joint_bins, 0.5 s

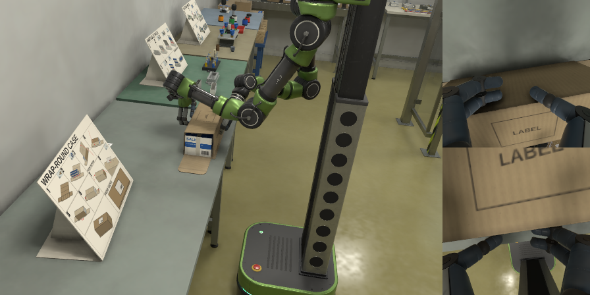R joints -37 -15 122 24 -65 123, 380 30 64, 31 5 -95, -7 -99 -8, 40, tips 0 -29 130, 12 29 130, -12 28 131. L joints -13 20 85 50 -103 107, 531 9 84, -13 -12 -98, -19 -97 14, 40, tips 0 29 129, 12 -28 131, -12 -28 131. Torso joints 687. Base. Camera 163 1673 908, 11 -87 -49, -98 -16 6

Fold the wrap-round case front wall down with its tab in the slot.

130 129 115 132 138 120 80 128 128 128 128 127 128 128 128 128 128 128 127 128 128 128 83 128 128 128 128 128 128 128 128 128 128 128 128 128
